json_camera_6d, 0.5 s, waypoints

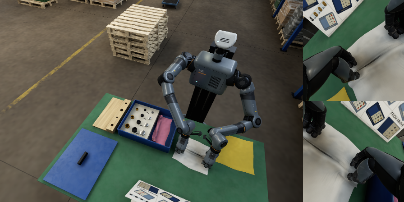R 228 344 1199, 9 46 88, -45 81 -38, 25, tips 17 25 124, 25 65 124, 6 68 124, -14 68 121. L 378 411 1147, 9 45 89, 45 -81 37, 23, tips 17 -25 124, 25 -64 124, 6 -66 124, -15 -68 121. Base. Camera 1985, 3 -65 -76
{"right": {"position": [0.228, 0.344, 1.199], "rotation": [0.886, 0.369, -0.281, -0.455, 0.808, -0.375], "gripper": 0.025, "thumb": [0.017, 0.025, 0.124], "index": [0.025, 0.065, 0.124], "middle": [0.006, 0.068, 0.124], "ring": [-0.014, 0.068, 0.121]}, "left": {"position": [0.378, 0.411, 1.147], "rotation": [-0.886, -0.370, 0.280, 0.455, -0.811, 0.369], "gripper": 0.023, "thumb": [0.017, -0.025, 0.124], "index": [0.025, -0.064, 0.124], "middle": [0.006, -0.066, 0.124], "ring": [-0.015, -0.068, 0.121]}, "base": [0.000, 0.000, 0.000]}

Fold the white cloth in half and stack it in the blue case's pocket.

{"right": {"position": [0.219, 0.360, 1.190], "rotation": [0.886, 0.369, -0.282, -0.455, 0.808, -0.373], "gripper": 0.028, "thumb": [0.017, 0.025, 0.124], "index": [0.026, 0.072, 0.126], "middle": [0.006, 0.068, 0.124], "ring": [-0.015, 0.068, 0.121]}, "left": {"position": [0.368, 0.428, 1.138], "rotation": [-0.886, -0.370, 0.280, 0.455, -0.811, 0.369], "gripper": 0.029, "thumb": [0.017, -0.025, 0.124], "index": [0.026, -0.073, 0.126], "middle": [0.006, -0.069, 0.125], "ring": [-0.015, -0.068, 0.121]}, "base": [0.000, 0.000, 0.000]}
